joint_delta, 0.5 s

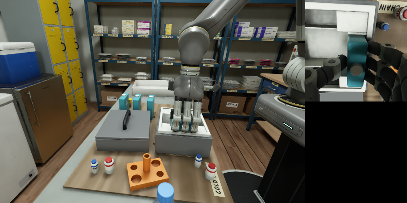R joints 8 14 10 125 -11 47 -93, 483 23 130, 1 5 -100, 15 99 6, 27, tips 0 -26 175, 30 25 177, 0 25 177, -30 25 177. Torso joints 616. Base. Camera 620 499 418, -4 -92 -39, -100 4 2

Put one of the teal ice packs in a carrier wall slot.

R500470500486485553491515t500492500i500508501m500508501r500506500 B500500500
